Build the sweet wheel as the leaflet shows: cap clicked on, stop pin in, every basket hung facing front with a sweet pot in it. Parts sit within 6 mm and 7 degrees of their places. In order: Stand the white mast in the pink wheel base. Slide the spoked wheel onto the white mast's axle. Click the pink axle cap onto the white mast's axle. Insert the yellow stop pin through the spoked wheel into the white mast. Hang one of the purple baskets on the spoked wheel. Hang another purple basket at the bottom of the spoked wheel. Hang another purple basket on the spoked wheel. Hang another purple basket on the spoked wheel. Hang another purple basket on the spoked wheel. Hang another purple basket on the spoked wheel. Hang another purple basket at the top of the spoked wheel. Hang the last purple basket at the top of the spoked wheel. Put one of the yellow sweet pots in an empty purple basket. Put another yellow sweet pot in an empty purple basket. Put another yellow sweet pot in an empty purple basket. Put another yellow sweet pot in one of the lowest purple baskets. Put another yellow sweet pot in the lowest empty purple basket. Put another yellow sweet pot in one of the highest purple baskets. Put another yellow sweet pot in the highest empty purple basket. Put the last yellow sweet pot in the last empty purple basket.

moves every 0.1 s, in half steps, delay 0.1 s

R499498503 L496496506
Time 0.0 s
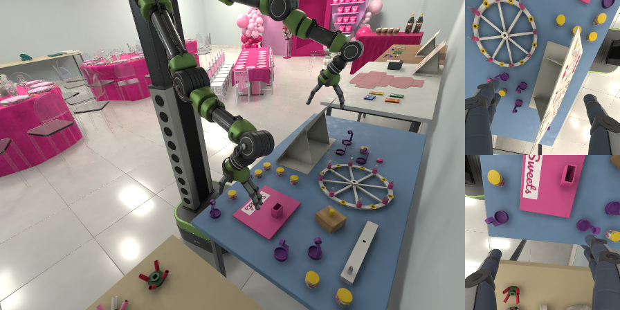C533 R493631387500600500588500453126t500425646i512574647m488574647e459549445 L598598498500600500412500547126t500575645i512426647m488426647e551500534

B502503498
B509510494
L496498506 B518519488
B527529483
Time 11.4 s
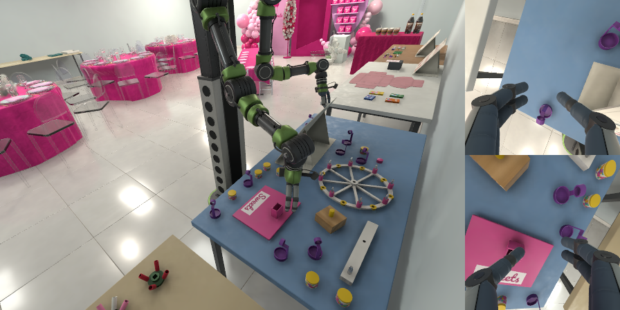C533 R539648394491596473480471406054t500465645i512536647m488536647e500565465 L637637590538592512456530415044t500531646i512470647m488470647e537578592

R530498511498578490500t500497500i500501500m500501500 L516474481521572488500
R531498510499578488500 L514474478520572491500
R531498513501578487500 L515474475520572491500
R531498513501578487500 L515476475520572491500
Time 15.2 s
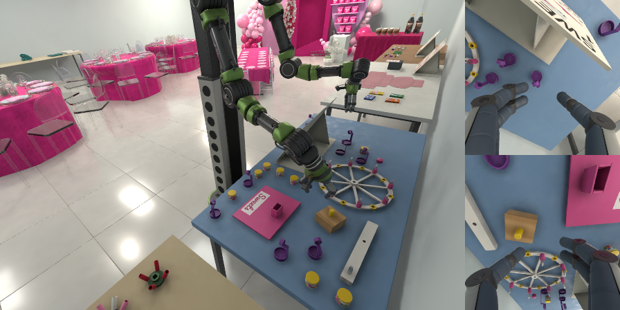C533 R566646404517597520426499567053t500464645i512535646m488535646e498570475 L649627546500600500517500599044t500531646i512470646m488470646e573573576

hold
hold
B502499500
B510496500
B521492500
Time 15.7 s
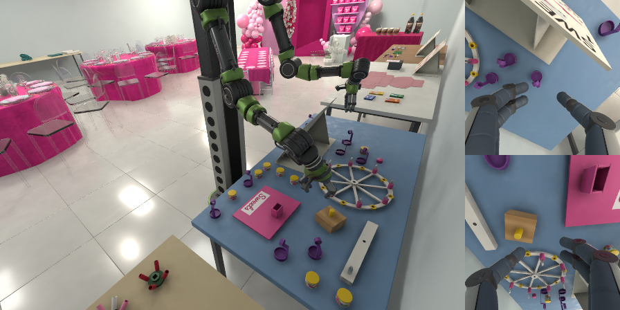C533 R566646404517597520426499567053t500464645i512535646m488535646e497570475 L649627546500600500517500599044t500531646i512470646m488470646e573573575

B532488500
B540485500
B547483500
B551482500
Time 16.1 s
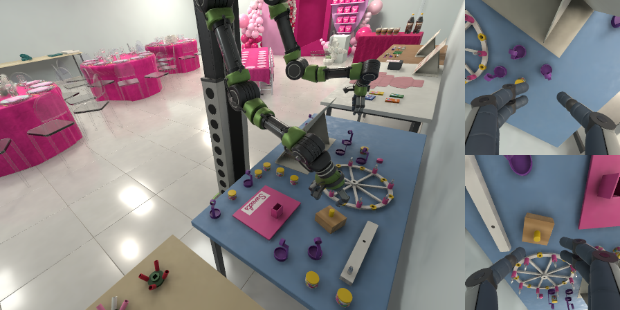C533 R574646391517597520426499567053t500464645i512535646m488535646e504570464 L657627533500600500517500599044t500531646i512470646m488470646e580573564

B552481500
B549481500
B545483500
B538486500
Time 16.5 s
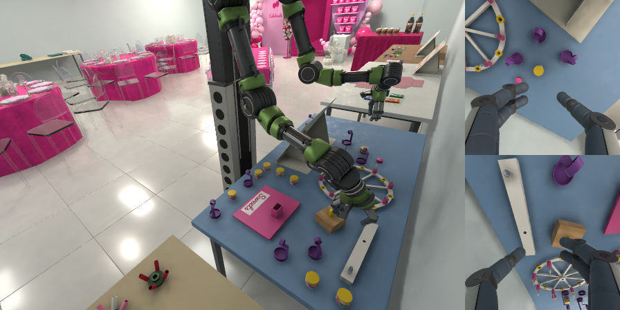C533 R585646371517597520426499567053t500464645i512535646m488535646e515570445 L669627513500600500517500599044t500531646i512470646m488470646e591573545

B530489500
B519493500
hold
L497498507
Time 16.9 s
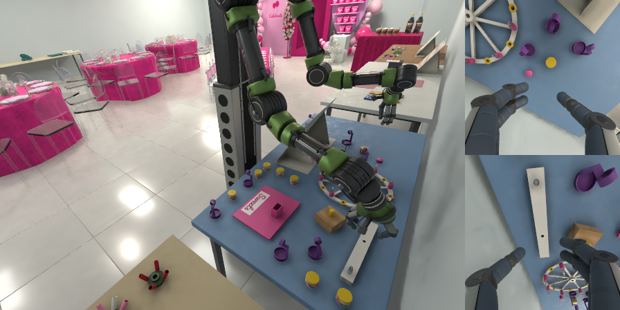C533 R591647361517597520426499567053t500464645i512535646m488535646e522571433 L674627503500600501517499599044t500531646i512470646m488470646e597573533

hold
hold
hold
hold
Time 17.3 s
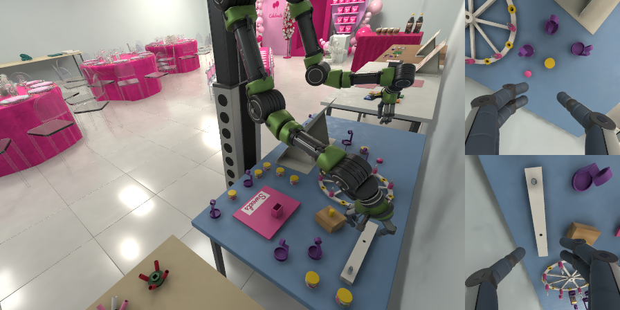C533 R590646362517597519426500567053t500464645i512535646m488535646e522571433 L674627505500600500517500599044t500531646i512470646m488470646e598573533

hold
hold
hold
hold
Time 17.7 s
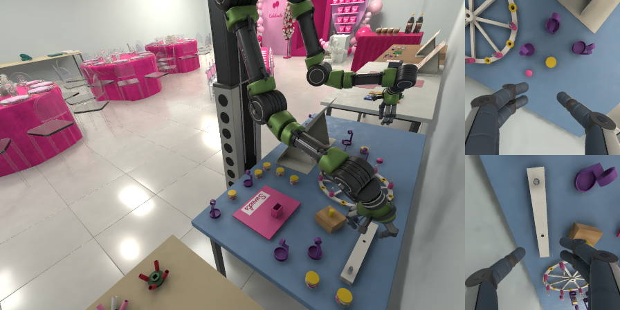C533 R591646361517597520426499567053t500464645i512535646m488535646e522570432 L674627503500600500517500599044t500531646i512470646m488470646e598573533

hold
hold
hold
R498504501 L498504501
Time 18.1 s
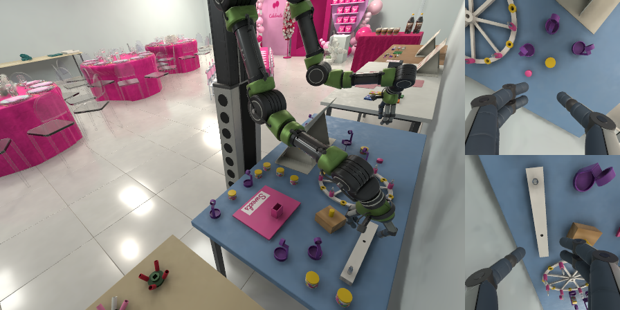C533 R591646362517597520426499567053t500464645i512535646m488535646e522570433 L674627504500600500517500599044t500531646i512470646m488470646e598573533

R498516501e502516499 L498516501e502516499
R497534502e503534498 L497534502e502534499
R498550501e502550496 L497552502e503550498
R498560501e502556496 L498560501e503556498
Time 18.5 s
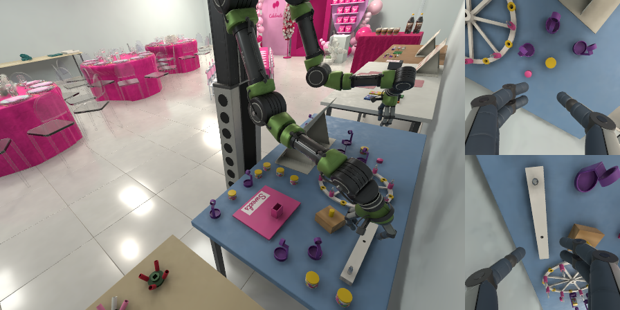C533 R591649362517597520426499567053t500464645i512535646m488535646e522572433 L674630504500600500517500599044t500531646i512470646m488470646e598575533

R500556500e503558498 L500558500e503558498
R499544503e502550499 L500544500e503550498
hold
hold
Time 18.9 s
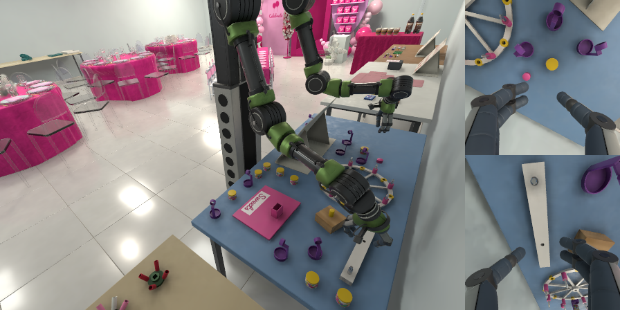C533 R591658361517597520426499567053t500464645i512535646m488535646e522581432 L674639504500600500517500599044t500531646i512470646m488470646e598584533

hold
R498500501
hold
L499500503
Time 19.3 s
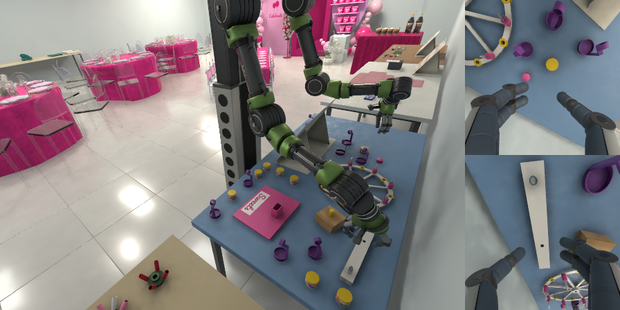C533 R591658362517597520426499567053t500464645i512535646m488535646e522583433 L674639504500600500517500599044t500531646i512470646m488470646e598586533

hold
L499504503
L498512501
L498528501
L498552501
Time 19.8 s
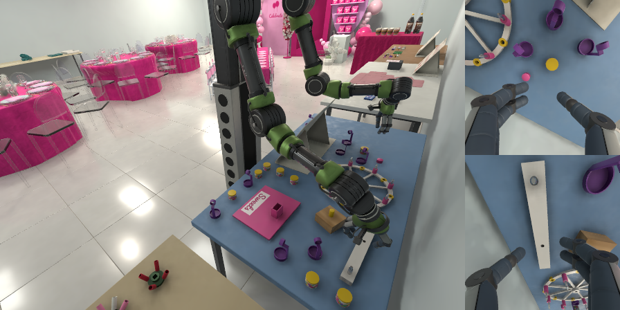C533 R591659361517597520426499567053t500464645i512535646m488535646e522583433 L674640504500600500517500599044t500531646i512470646m488470646e598586533

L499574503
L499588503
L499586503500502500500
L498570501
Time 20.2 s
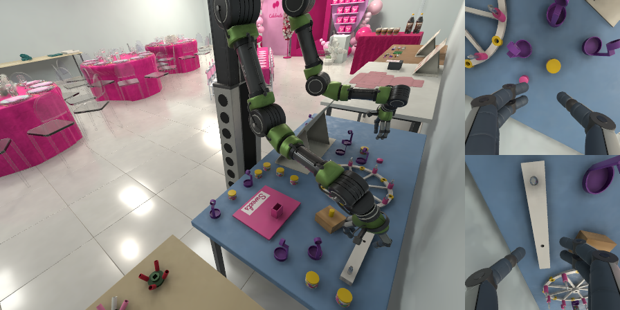C533 R591659361517597520426499567053t500464645i512535646m488535646e522583433 L674650504500600500517500599044t500531646i512470646m488470646e598585533

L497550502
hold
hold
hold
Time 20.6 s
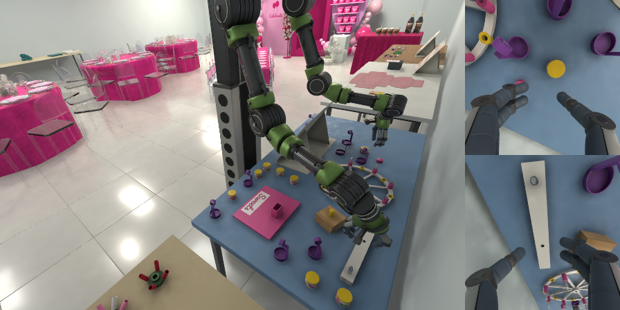C533 R591659361517597520426499567053t500464645i512535646m488535646e522583433 L674659504500600500518500598044t500531646i512470646m488470646e600585532

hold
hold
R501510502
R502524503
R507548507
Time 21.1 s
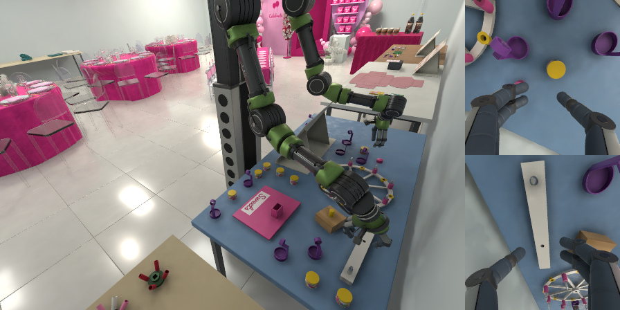C533 R591659361517597520426499567053t500464645i512535646m488535646e522583432 L674660504500600500518500598044t500531646i512470646m488470646e600585532

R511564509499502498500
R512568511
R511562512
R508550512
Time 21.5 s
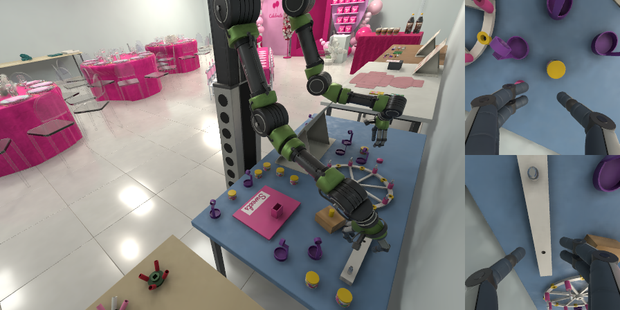C533 R592667362517596520426500567053t500464645i512535646m488535646e525581430 L674660504500600500518500598044t500531646i512470646m488470646e600585532

R507540510
R504532509
R503526508
R502518506
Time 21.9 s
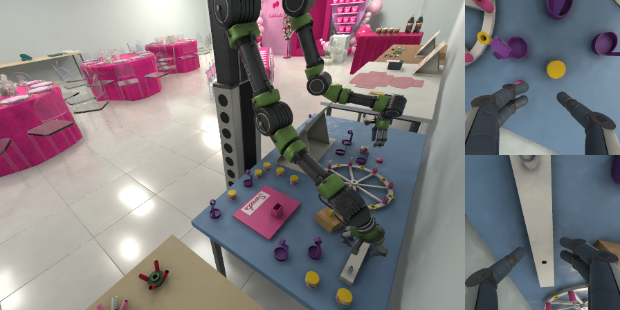C533 R594675364518597519426500567053t500464645i512535646m488535646e527579427 L674660504500600500518500598044t500531646i512470646m488470646e600585532

hold
hold
R498498501t500504500i500496500m500496500
Rt500505500i500495500m500495500
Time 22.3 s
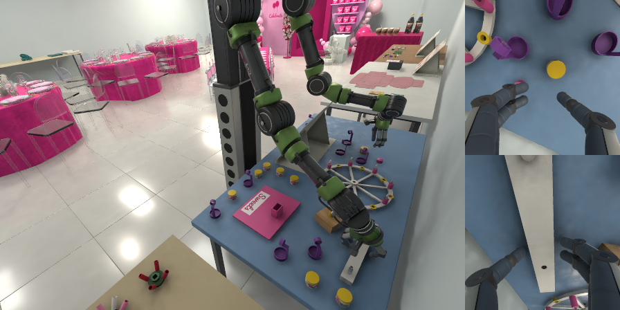C533 R594677364518597519426500567053t500464645i512535646m488535646e528578426 L674660504500600500518500598044t500531646i512470646m488470646e600585532

hold
Rt500505500i500495500m500495500
Rt500504500i500495500m500495500
Rt500504500i500495500m500495500
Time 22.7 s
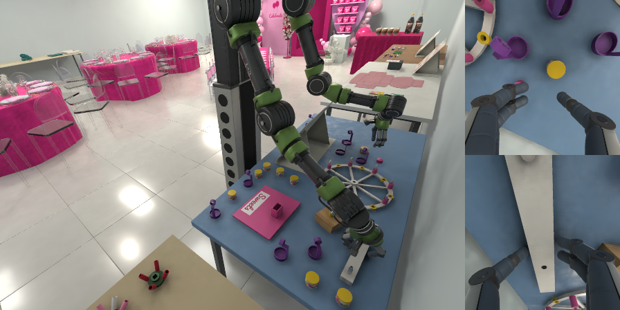C533 R594677364518597519426500567043t500469645i512530646m488530646e528578426 L674660504500600500518500598044t500531646i512470646m488470646e600585532

Rt500504500i500495500m500495500
Rt500504500i500495500m500495500
Rt500499500i500496500m500495500
Rt500503499i500498499m500497499
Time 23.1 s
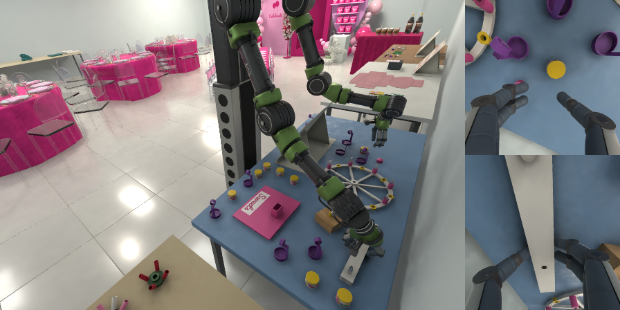C533 R594677364518597519426500567034t500474645i512524647m488524647e528578426 L674660504500600500518500598044t500531646i512470646m488470646e600585532

Rt500513496i500491497m500491497
Rt500522492i500486495m500486495
Rt500524491i500484495m500484495
Ri500483494m500483494
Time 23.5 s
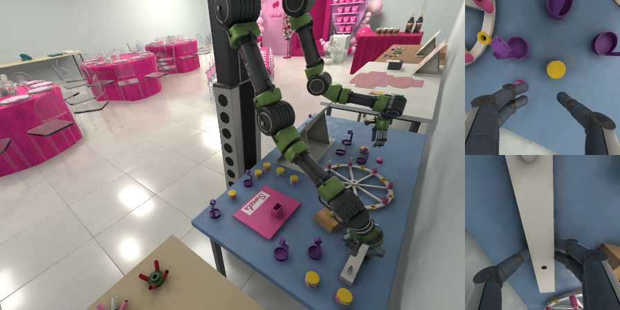C533 R594677364518597519426500567030t500476644i512523646m488523646e528578426 L674660504500600500518500598044t500531646i512470646m488470646e600585532

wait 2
R498482501
R498466501499498498500
R493448505496490491500
R485434510492480479500
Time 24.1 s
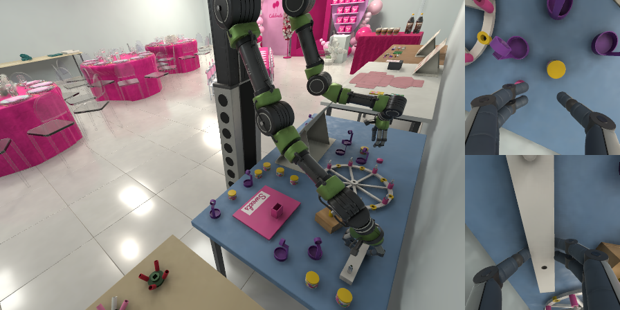C533 R594676364518597519426500567030t500476644i512523646m488523646e528579427 L674660504500600500518500598044t500531646i512470646m488470646e600585532

R474422518487468468500
R464414525480456460500
R456412531474450459500
R452412533469446458500
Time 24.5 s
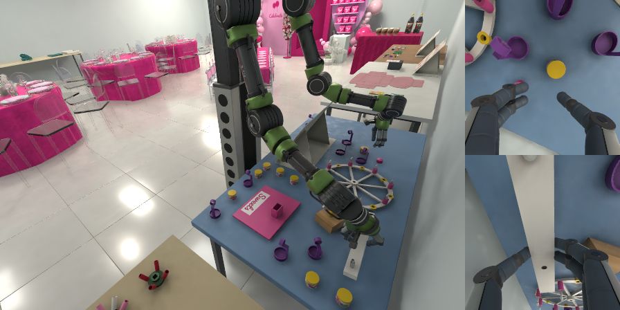C533 R591665366528595517419514556030t500476644i512523646m488523646e519585436 L674660504500600500518500598044t500531646i512470646m488470646e600585532

R452416533463446460500
R451420531457446462500
R452426529453450464500
R453432527450452467500
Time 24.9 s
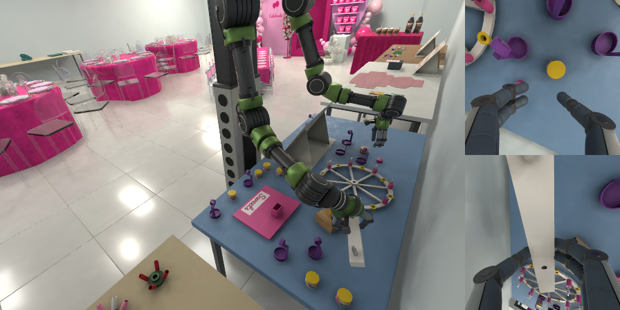C533 R584652371543590510412539527030t500476644i512523646m488523646e510589446 L674660504500600500518500598044t500531646i512470646m488470646e600585532

R455436526446454472500
R458442524443456474500
R459444521441458475500
R459448519440462476500
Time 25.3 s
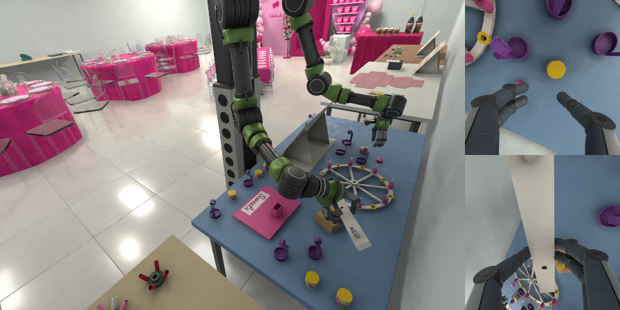C533 R578642374556583498417555492030t500476644i512523646m488523646e505590455 L674660504500600500518500598044t500531646i512470646m488470646e600585532

R461450517436464478500
R461452517435466480500
R463454516433468481500
R464454518433470481500
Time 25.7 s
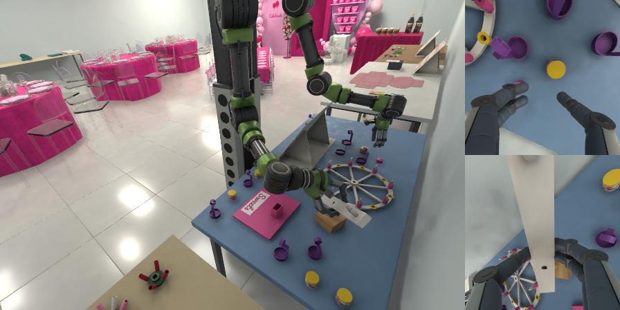C533 R572635376567573484429556458030t500476644i512523646m488523646e502591461 L674660504500600500518500598044t500531646i512470646m488470646e600585532

R463454516431472482500
R463454516430474483500
R461454517428476484500
R461454517428478484500
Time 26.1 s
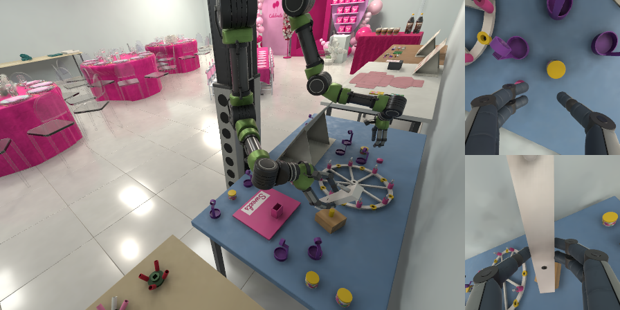C533 R567628378577558471442542430030t500476644i512523646m488523646e501591467 L674660504500600500518500598044t500531646i512470646m488470646e600585532

R461454517428480484500
R461454517431482485500
R467460516442484487500
R474468511454488490500
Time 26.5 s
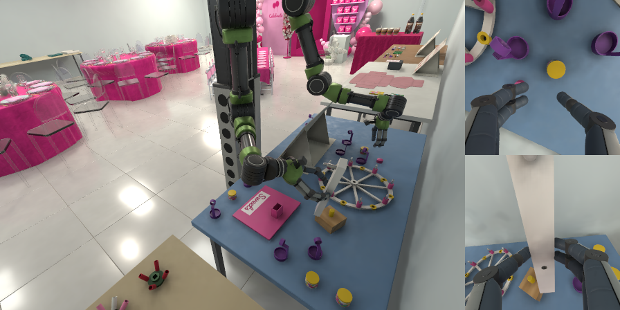C533 R561620381584538462453516413030t500476644i512523646m488523646e501591472 L674660504500600500518500598044t500531646i512470646m488470646e600585532

R483480507
R491490504
R495494503494498499500
Rt500521492i500482494m500482493
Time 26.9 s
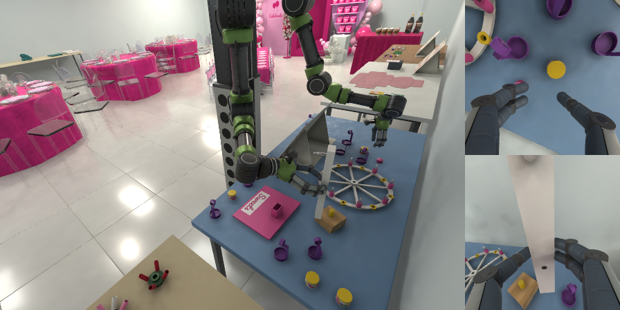C533 R558616382588527460458500409030t500476644i512523646m488523646e501590474 L674660504500600500518500598044t500531646i512470646m488470646e600585532

hold
hold
B500501499
B497507490
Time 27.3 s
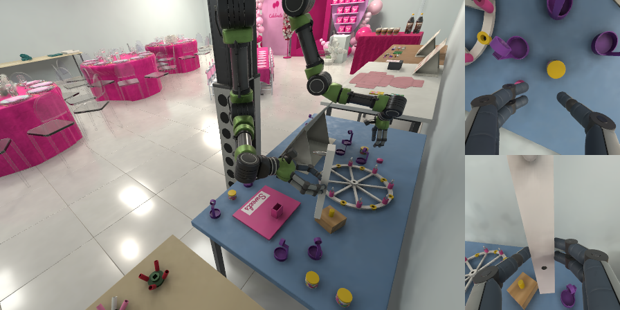C533 R558616382588526460459500409030t500476644i512523646m488523646e501590474 L674660504500600500518500598044t500531646i512470646m488470646e600585532

B492519474
B487532456
B484543443
B482549436
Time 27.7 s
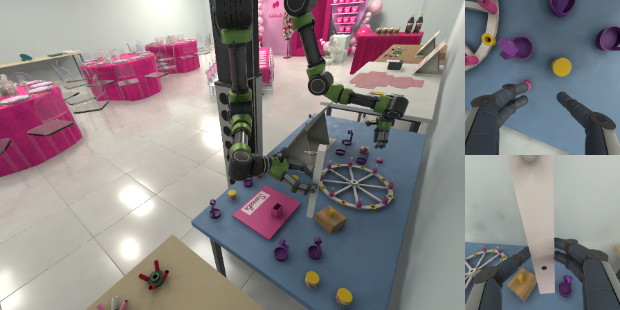C533 R550617385585526454452500412030t500476644i512523646m488523646e501590483 L675659500500600501525499597044t500531646i512470646m488470646e603585534

B481550434
B483545439
B487537450
B491524466
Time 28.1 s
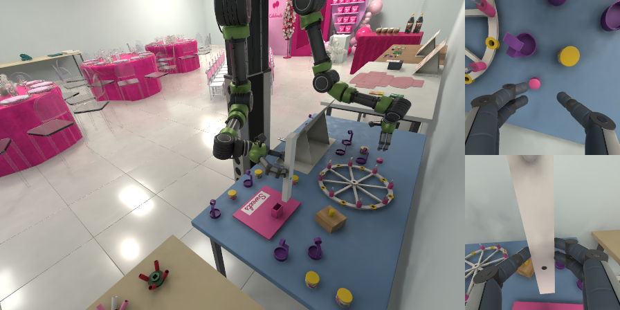C533 R534616405575526439437499422030t500476644i512523646m488523646e502590507 L677659494500600500542500591044t500531646i512470646m488470646e611585538

B496511485
hold
hold
R497500500
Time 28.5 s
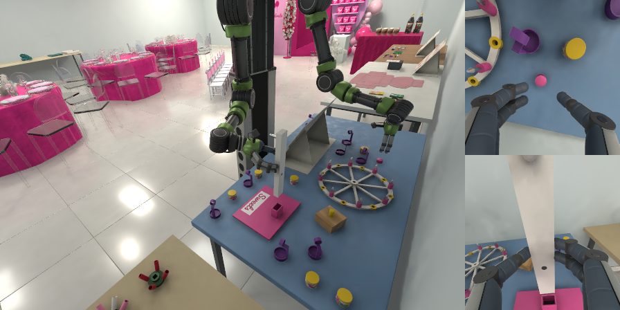C533 R529616410571526435433499426030t500476644i512523646m488523646e503590514 L677660490500600500548500588044t500531646i512470646m488470646e615585539

hold
hold
hold
hold
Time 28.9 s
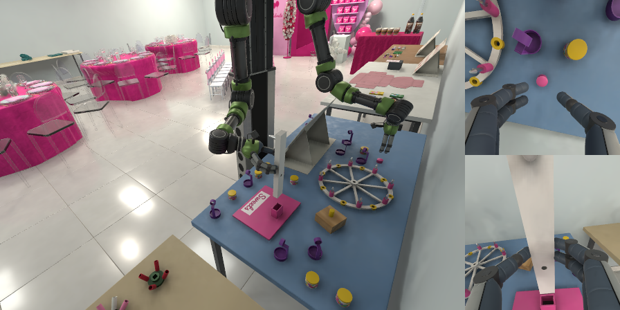C533 R529616409571526435433500426030t500476644i512523646m488523646e503590514 L677659490500600500547500588044t500531646i512470646m488470646e615585539

hold
hold
hold
hold
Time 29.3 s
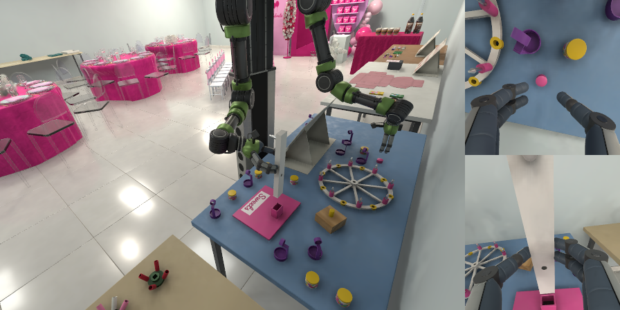C533 R529616409571526435433500426030t500476644i512523646m488523646e503590514 L677660490500600500547500588044t500531646i512470646m488470646e615585539

hold
R500500503
R499504502
R498508503
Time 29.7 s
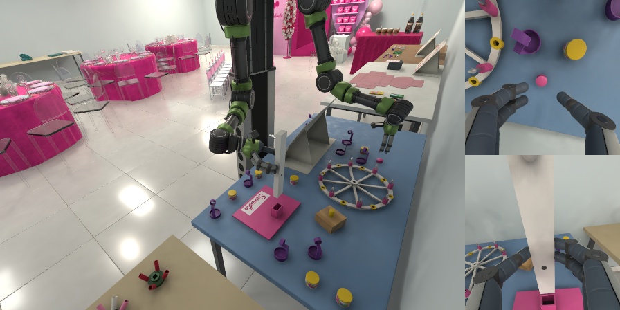C533 R529616409571526435433500426030t500476644i512523646m488523646e503590514 L677660490500600500547500588044t500531646i512470646m488470646e615585539

R498512503
R499514504
R499514504
R499514504498500499500
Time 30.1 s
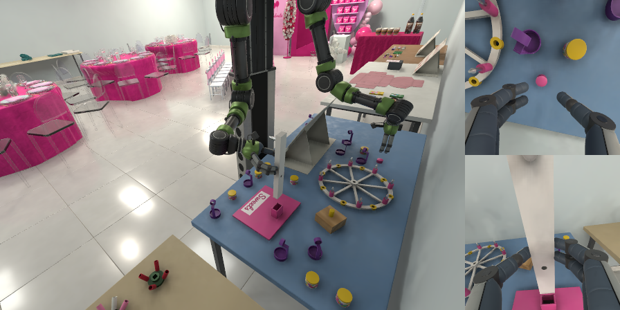C533 R529618410571526435433500426030t500476644i512523646m488523646e503590514 L677660490500600500547500588044t500531646i512470646m488470646e615585539

R499514504
R498514503
R498514503
R498514503
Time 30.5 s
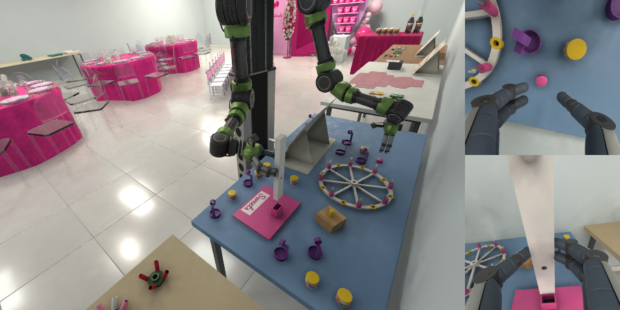C533 R529620410571526435433500426030t500476644i512523646m488523646e503590514 L677660490500600500547500588044t500531646i512470646m488470646e615585539

R499516504
R499516504
R498514503
R498514503
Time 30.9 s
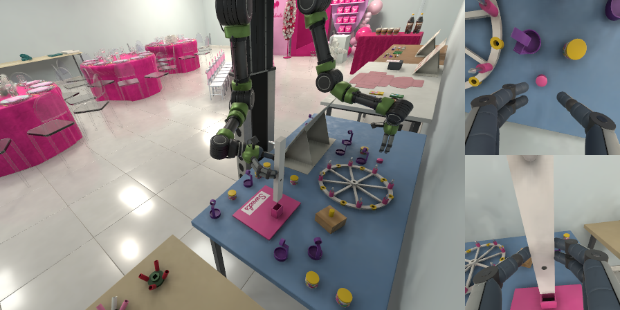C533 R529623410571526435433500426030t500476644i512523646m488523646e503591514 L677660490500600500547500588044t500531646i512470646m488470646e615585539

R498514503
R498514503
R499514502
R499514502
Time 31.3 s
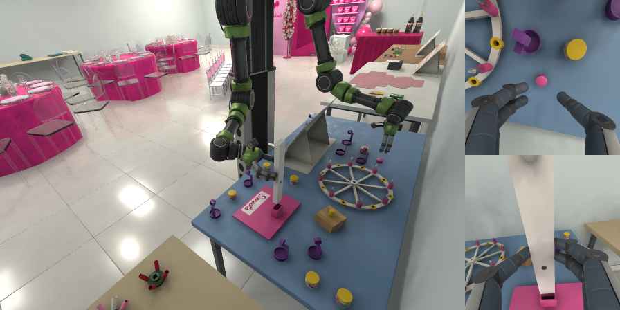C533 R528625410571526435433500426030t500476644i512523646m488523646e503591513 L677660490500600500547500588044t500531646i512470646m488470646e615585539

R500514503
R500514503
R499514502498502499500
R499516502
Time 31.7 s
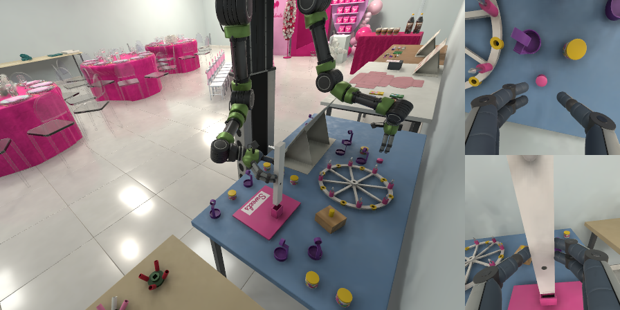C533 R528628410571526435433500426030t500476644i512523646m488523646e503591513 L677660490500600500547500588044t500531646i512470646m488470646e615585539

R498516503
R498514503500500500500
R499514502t500520493m500482494
R499514502
